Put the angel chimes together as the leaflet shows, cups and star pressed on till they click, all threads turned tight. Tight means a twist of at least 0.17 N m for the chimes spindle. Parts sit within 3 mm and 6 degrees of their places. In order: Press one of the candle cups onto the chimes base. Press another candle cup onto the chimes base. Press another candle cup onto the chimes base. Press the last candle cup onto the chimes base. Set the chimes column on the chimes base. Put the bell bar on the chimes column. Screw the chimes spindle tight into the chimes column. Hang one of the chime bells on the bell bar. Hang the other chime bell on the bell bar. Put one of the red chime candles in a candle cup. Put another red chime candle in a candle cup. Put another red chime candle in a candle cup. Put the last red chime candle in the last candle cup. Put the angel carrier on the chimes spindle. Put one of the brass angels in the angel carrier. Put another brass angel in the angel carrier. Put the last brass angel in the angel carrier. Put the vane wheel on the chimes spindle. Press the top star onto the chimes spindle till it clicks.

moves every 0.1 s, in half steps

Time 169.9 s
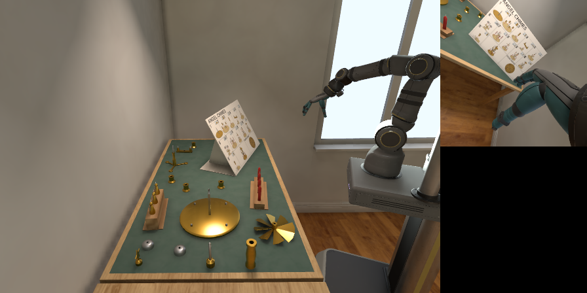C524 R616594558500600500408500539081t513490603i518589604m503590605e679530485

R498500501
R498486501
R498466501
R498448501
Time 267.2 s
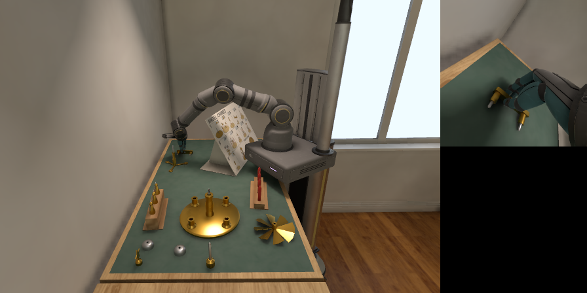C524 R443649578494600508515493599006t513529605i521546606m506547605e502556524

Rt501513495i498495497m499496497
Rt501514495m499494497
Rt501512496i498494498
hold
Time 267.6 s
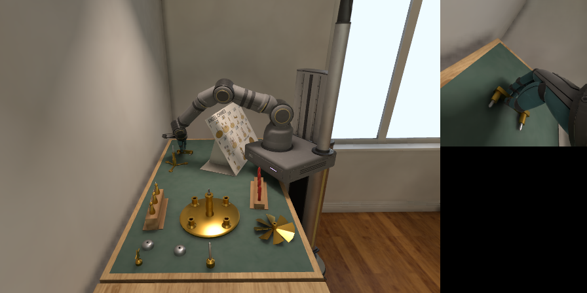C524 R443649578494600508515493599004t513531604i519547605m505547605e502556524

hold
R500498500484502503500i499493497
R500498500470502504500
R500498500457502507500
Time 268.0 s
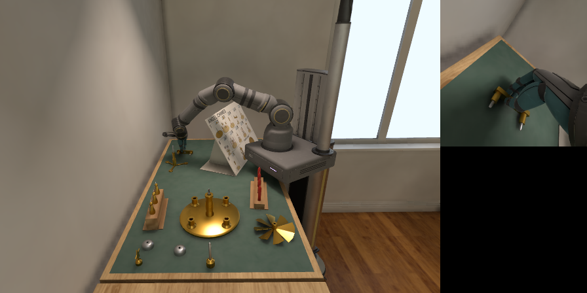C524 R443649578493600499516502599003t512531604i520546605m505547605e503555527

R499498498452500508500
R500496497452500508500
R500496497449500508500
R499496498451500507500
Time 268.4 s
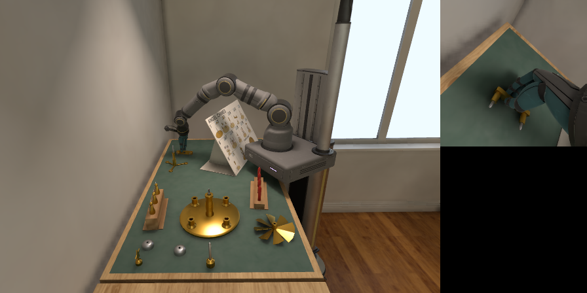C524 R443649576489595472515530594003t512530604i520546605m505547605e506552538

R499498498451500509500
R499500498452500508500
R500502497451500509500
R500502497451500507500
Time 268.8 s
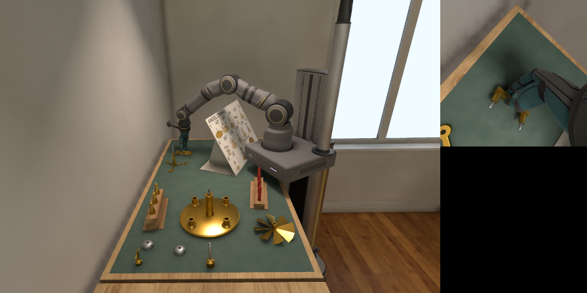C524 R443649575485583447513555583003t512530604i520546605m505547605e510553550

R499504496451500509500
R499504496451500509500
R499506496454500510500
R500504497465500505500
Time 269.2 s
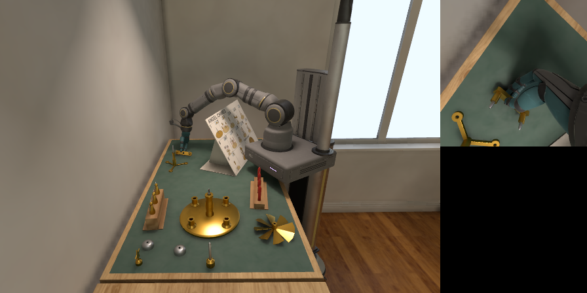C524 R443649574481565427510576565003t512531604i520546605m505547605e513560560

hold
hold
hold
hold
R500496497t501506498i500497499m500497499
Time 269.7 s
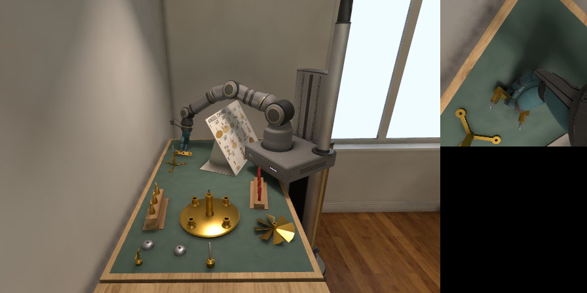C524 R443649574481561423510579560004t512531604i520546605m505547605e514563562

Rt501500500i500499500m500499500
R499494496t500499500i500501500m500501500
R500494497t500499500i499502500m500502500
R500492503t500498500i500502500
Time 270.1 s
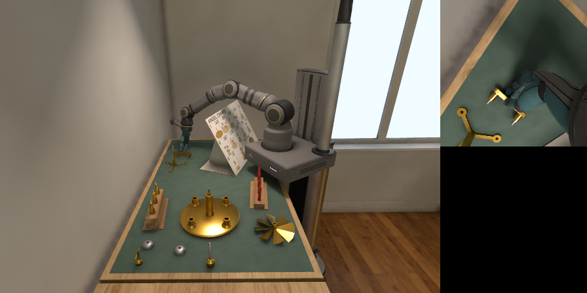C524 R443648573481561423510579561007t512529604i520548605m505549605e514562562

R502488512t500497500i500504500m500504500
R504486520t500497500i500505500m500504500
R503484523503500500500
R503482516515498496500t501494500i500508500m500507500
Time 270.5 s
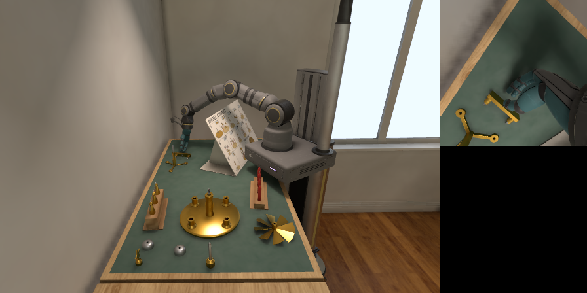C524 R443646576481562424510579561015t512526604i520553605m505553605e515562563

R499480506528498493500t501493500i500508500m500507500
R499480496539498491500
R499480493544498490500
R501480492545498489500m500501500
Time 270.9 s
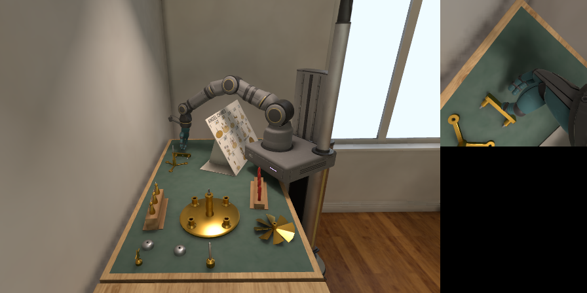C524 R443644577485577438512564576028t513519604i520560605m505560605e513556557

R501482489545498489500e487460443
R503484487545498489500
R503486485545498492500
R504488483545498492500
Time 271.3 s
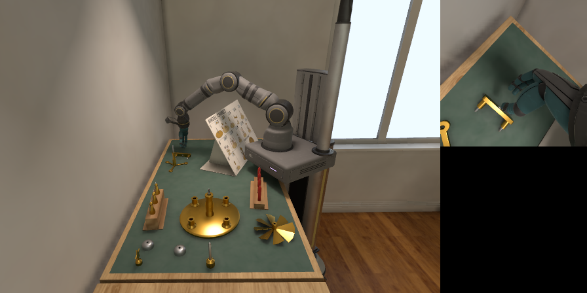C524 R444642576491591459515542590029t513519604i520560605m505560605e511549547

R505490481545498489500
R505492481545500489500
R505494481545500489500
R508496481545498489500
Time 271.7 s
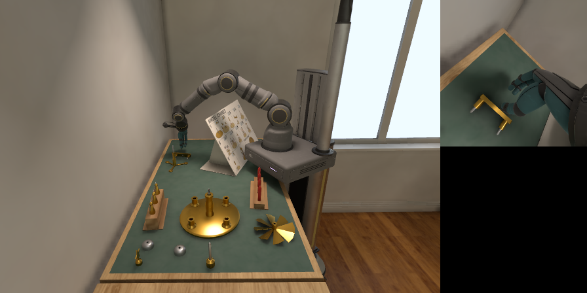C524 R445641573496599483516517597029t513519604i520560605m505560605e508547536

R506496482542498491500
R504498486531498493500
hold
hold
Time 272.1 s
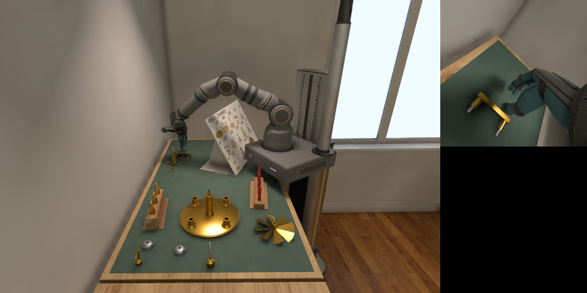C524 R446641572500600500515500599029t513519604i520560605m505560605e506548527

hold
hold
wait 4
R489508486504502499500t500501500i500498500m500499500
R477518475507504499500t500504500m500497499
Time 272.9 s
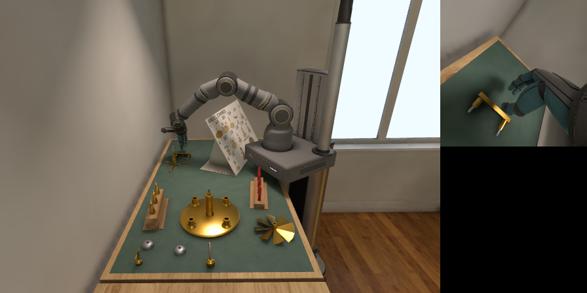C524 R445641571500600501516499599027t513519604i520559605m505559605e506549527

R472532469509504498500t500501500m500498500
R477538475507504499500t500502500i500499500
R486538486506504498500t500506499i500496499m500497499
R492532494504504499500t500499500i500499500m500499500
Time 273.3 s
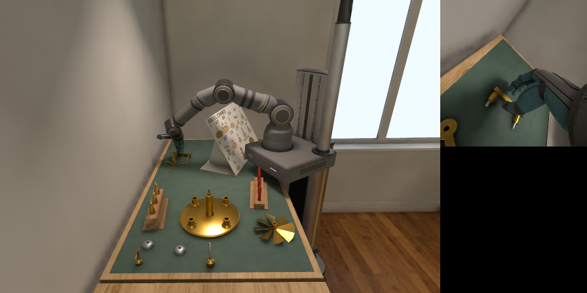C524 R441647567501600505518495598020t513524604i520556605m505556605e502556524

R499520498t500504499i500498499m500497499
R500510500t500498501i500500501m500500501
R501502502501500502500t500503500i500499500m500499500
Rt500499501i500500501
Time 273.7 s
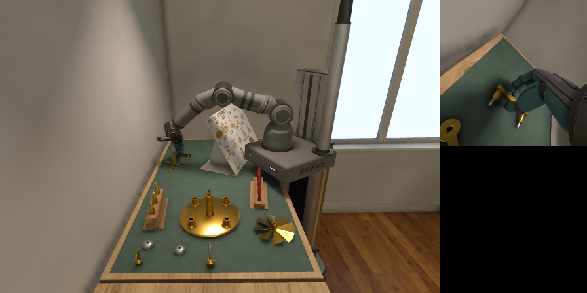C524 R441649567501600506519494598019t513524604i520556605m505556605e501559523

R500500500t500503500i500495500m500495500
Rt500503500
Rt500504500i500494500m500496500
Rt500503500i500495500m500495500
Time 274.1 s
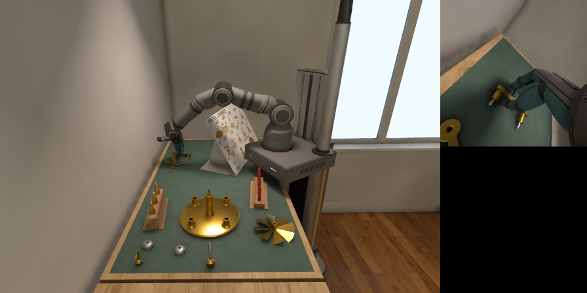C524 R441649567501600506519494598011t513527604i520551606m505551605e501559523

Rt499503500i500495500m500495500
Rt499503500i500494500m500495500
Rt500504500i500494500m500500499
Rt500502499i500498499m500499499
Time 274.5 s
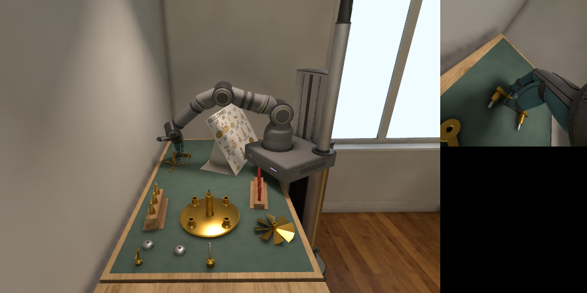C524 R441649567501600506519494598006t513529605i520546606m506548605e501559523

Rt501507498i499497498m500497499
Rt501512496i498495497m499494498
Rt501513495i498494497m499494497
Rt501513495i499493497m499493497
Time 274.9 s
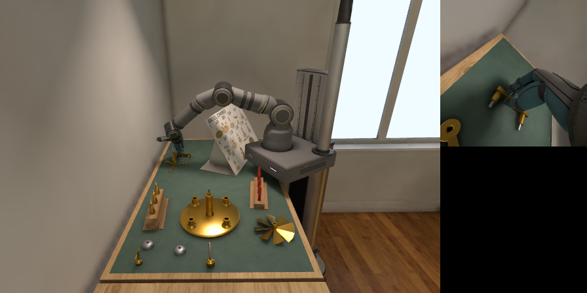C524 R441649567501600506519494598003t513530604i519546605m505546605e501559523

hold
hold
R501498504486500501500
R502500509473500504500
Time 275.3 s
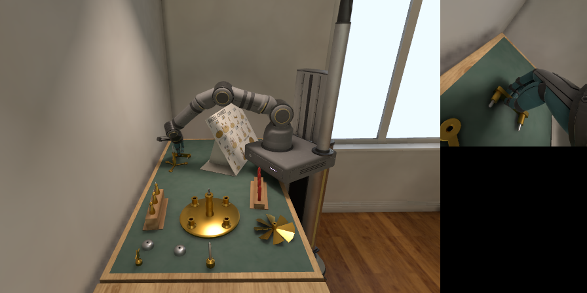C524 R441649567501600503519497598003t513530604i521546605m505546605e501559524

R503500513459500507500
R501498514456500510500
R503498516455500508500
R503500516455500508500
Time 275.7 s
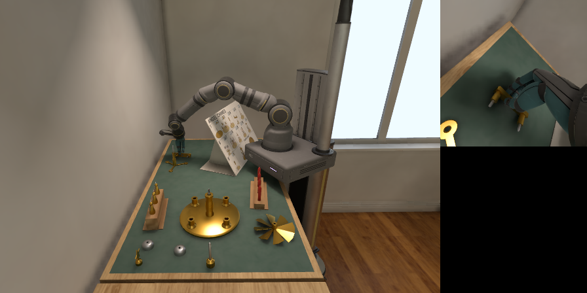C524 R442649569496598479519522596003t513530604i520546605m505546605e504555533

R503500513455500508500
R503500513456500510500
R503502513456500510500
R501502514456500510500
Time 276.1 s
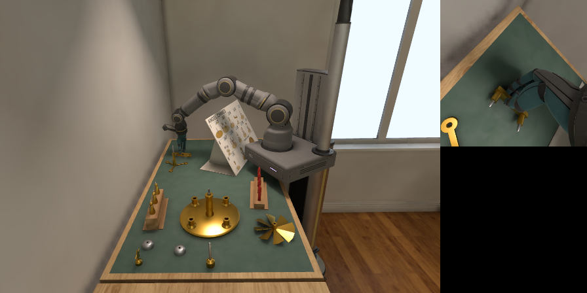C524 R442649570492589455517545587003t513530604i520546605m505546605e507554544

R501504514455500508500
R503504513455500508500
R503506513455500508500
R502506512458500509500
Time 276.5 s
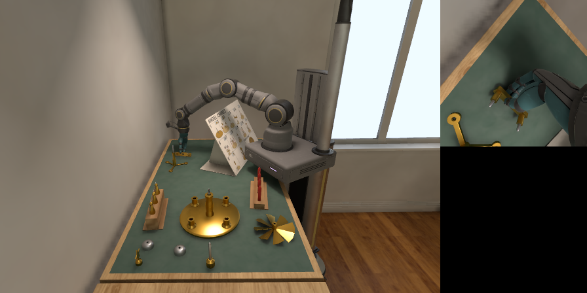C524 R442650572488575434515567573003t513530604i521546605m505546605e510559555

R502504509469500507500
hold
hold
hold
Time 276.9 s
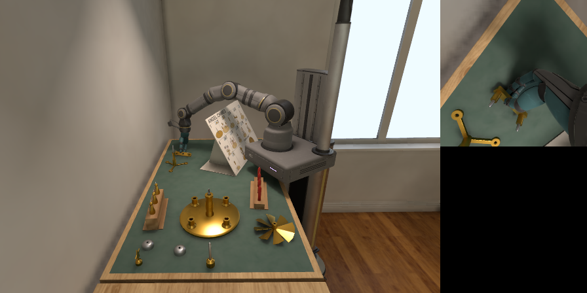C524 R442650573486567427513574566003t513530604i520546605m505546605e512563559

hold
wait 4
R500500500t501507498i499496499m500497498
R500498500502500499500t500501500i500500501m500501500
R500498500513500497500t500499500i500501500
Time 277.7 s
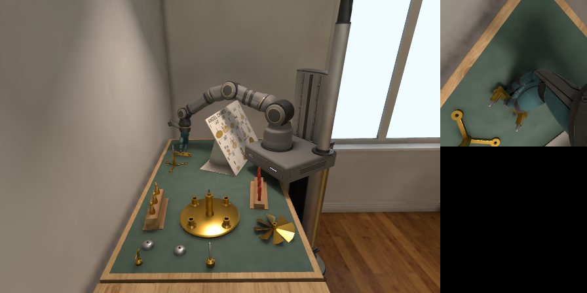C524 R442650573486567427513574566005t513529604i521546606m505546605e512563559

R499496498529500494500t500501499i500500499
R499496496541500493500t500500499i500500499m500501500e487460456
R499494496548500492500t500501500
R499494498549500491500t500495500i500506500m500506500
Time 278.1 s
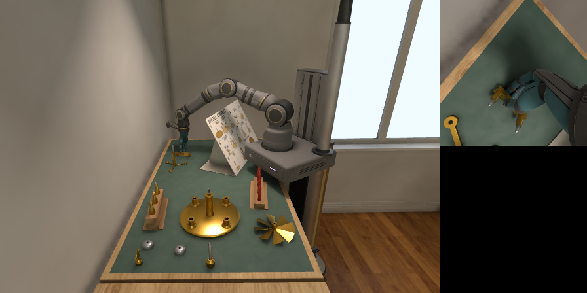C524 R443650573489580441515560579007t513528604i521547605m505547605e510558554

R500494500549500491500t500496500i500507500m500505500
R501496504546500490500t500493500i499511500m500509500
R501498507543500493500t500498500i499504500m500504500
R502500512536500494500t500495500i500505500m500507500
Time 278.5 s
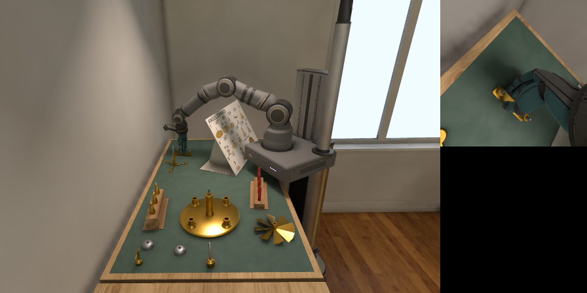C524 R443650574493593464518536591021t513522604i520557605m505555605e506555544

R502496512529500494500t500498500i500502500m500504500
R502484509525500495500t500497500i500503500m501504500
R503472500525500495500
R507460486529500494500
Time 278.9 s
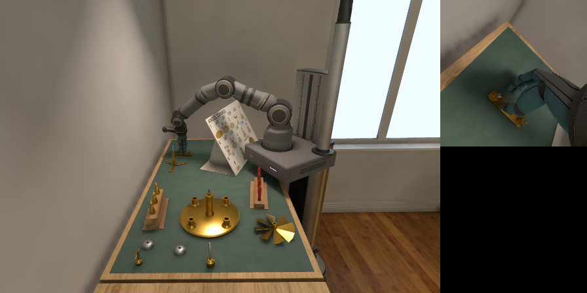C524 R443648576496598479519521596028t512519604i520559605m506560605e505554538

R511454473531500493500
R512460467531500493500
R510468468526500494500
R508480478517500496500
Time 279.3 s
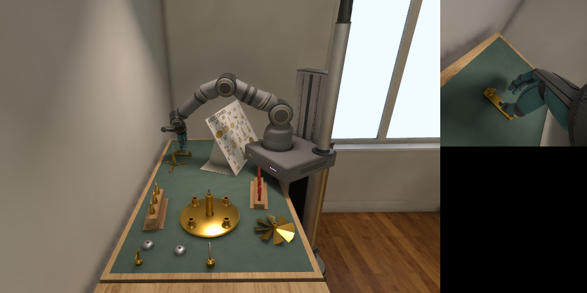C524 R445642572499600496519504598029t512519604i520560605m506560605e505550528

hold
hold
R500500500
hold
hold
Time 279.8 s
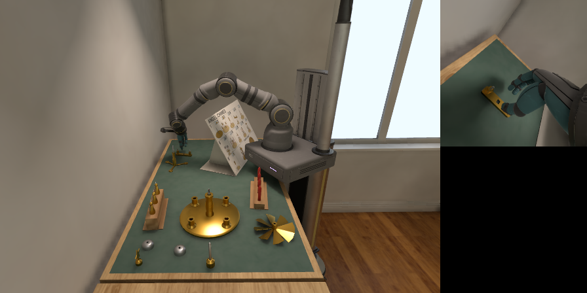C524 R446640571500600500519500598029t512519604i520560605m506560605e505549526

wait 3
R499518498503504500500
R500536497504508499500
R500552497504510499500e483540501
R500552500t500502500i500498500m500498500
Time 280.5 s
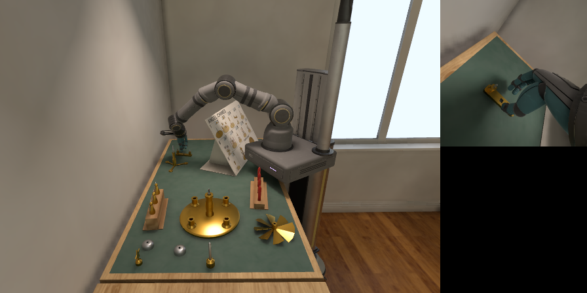C524 R446645571501600502522498598029t512519604i520560605m506560605e504553526

R501544502t500504500i500496500m500495500
R501534502i500496500
R500520500t500504500i500496500m500495500
R499510498i500496500m500495500
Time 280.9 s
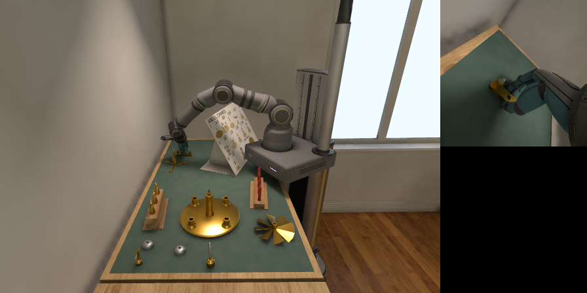C524 R446651571501600502524498597020t513523604i520556605m506555605e502557526

Rt500503500i500495500m500498500
Rt500498500i500495500m500501500
Rt501502500i500499500m499498500
Rt501508498i499497498m499495498
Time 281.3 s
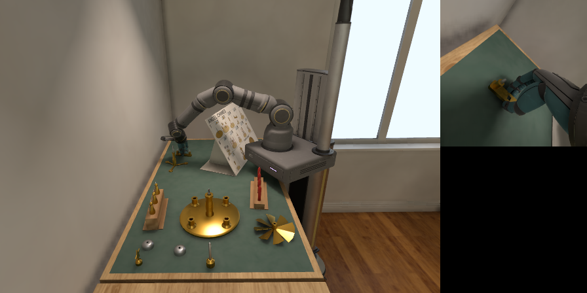C524 R446651571501600502524498597018t512523604i520553606m506554605e502558526

Rt502515496i499494498m499492497
Rt502516496i499493498
R500500500m500493497
R501496502m500492497
R501492502t502515495i499493497
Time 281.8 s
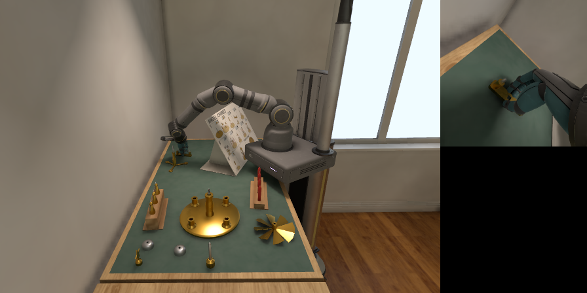C524 R446651571501600502523498597015t512525604i520552605m505552605e502557526

R500484500
R500478500
R499474498
R500476500
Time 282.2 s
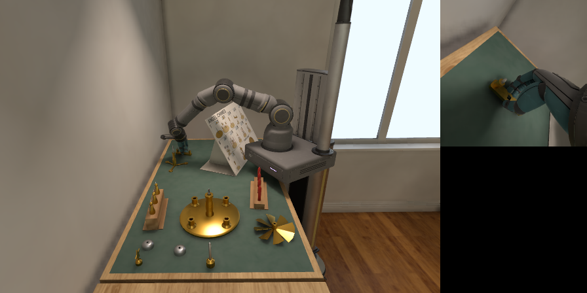C524 R446649571501600502523498597015t513525604i520552605m505552605e503556526

R500482500
hold
hold
hold
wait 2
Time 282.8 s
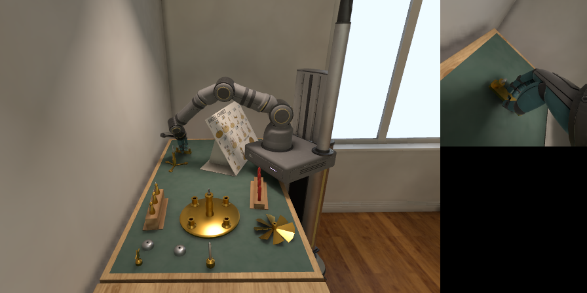C524 R446647571501600502523498597015t513525604i520552605m505552605e503554526

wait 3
R500480500500494500500
R499456498500486500500
R501424494500476500500
R503400487500468500500
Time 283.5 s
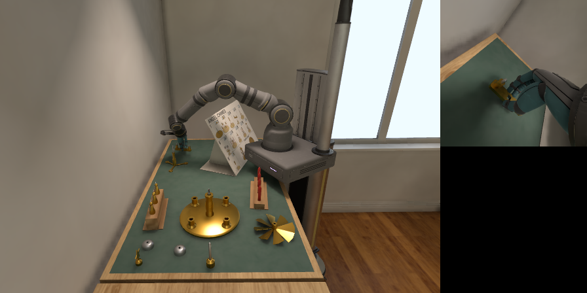C524 R446642571501600502518498598015t513525604i520552605m505552605e505550525

R504384471500462500500
R505378449500456500500
R507388420500454500500e576412479
R509406397500454500500e576424476
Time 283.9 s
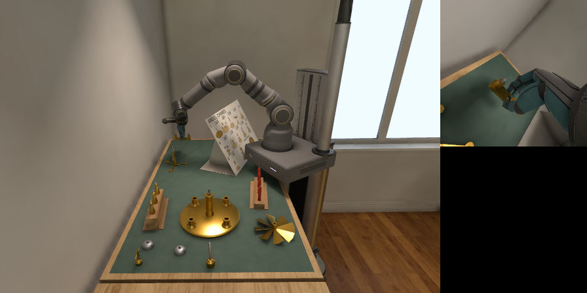C524 R446623564500600502494498600015t513525604i520552605m505552605e516535522

R512432376500454500500e569440474
R512456363500454500500
R514476356500454500500
R513488355499454498500
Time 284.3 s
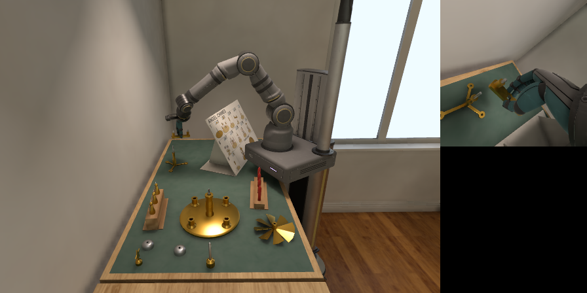C524 R448614543499600502468498595015t513525604i520552605m505552605e527526518

R517494354499454498500
R520496354499452498500
R526498355500452500500
R530498357500454500500
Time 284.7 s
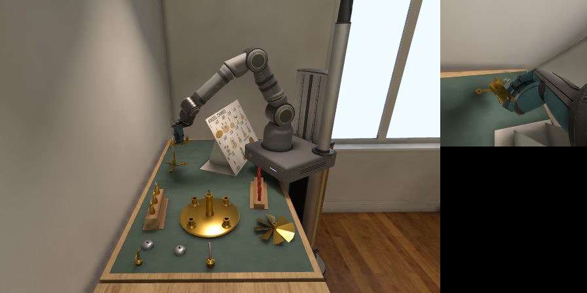C524 R451613519499600502444498583015t513525604i520552605m505552605e533523513

R534498358500454500500
R540496359499454498500
R545496362499454498500
R551496363500454500500
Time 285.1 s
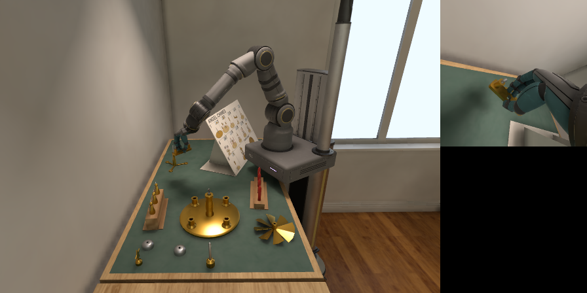C524 R458613496498600501425498566015t513525604i520552605m505552605e537521509

R556496366500454500500t500515495i498493498
R560496368500452500500
R564496370499452498500
R568496369499452498500
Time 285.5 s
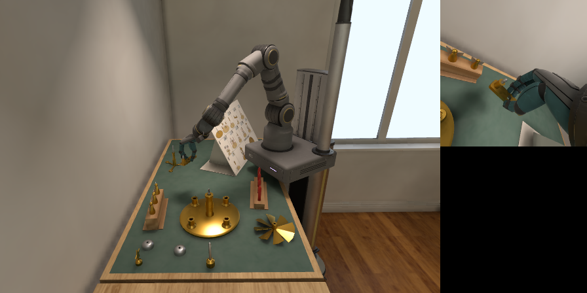C524 R467612474498600501410498543015t512525604i520552605m505552605e541520506

R571496372499454498500
R571496375500454500500
R567496380500456500500
R562498387500458500500
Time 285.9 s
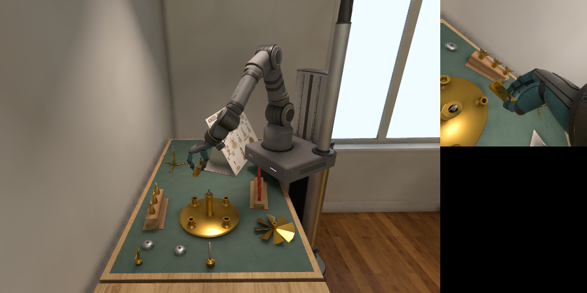C524 R479612453498600501402498518015t512525604i519552605m505552605e544521503

R554508404499464498500e492510478
R542520425499470498500
R526532453499476498500
R514534476498482501500
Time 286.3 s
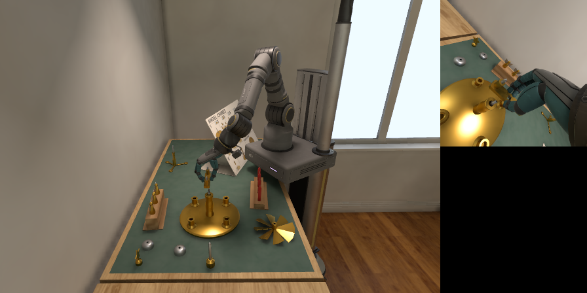C524 R487614439498600501400498500015t512525604i519552605m505552605e542523499

R505526491
hold
R498504501499498498500
hold
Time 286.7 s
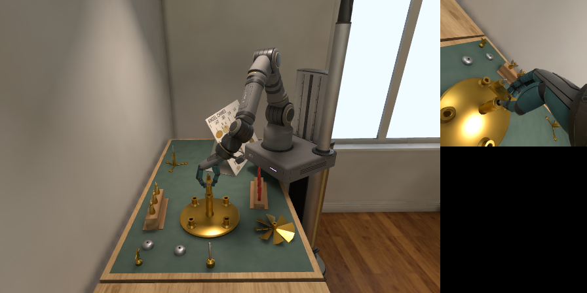C524 R487618437498600500400498495015t512525604i519552605m505552605e541523498

R500498503
hold
hold
hold
R498498501
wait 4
R497498503
hold
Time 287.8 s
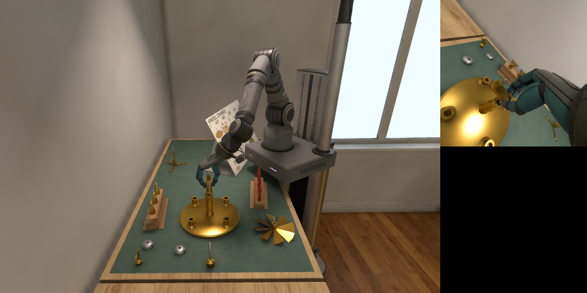C524 R487618438498600500400498495015t512525604i519552605m505552605e541523498

hold
hold
R498504501504502502500
R498510504507504502500
R498514504
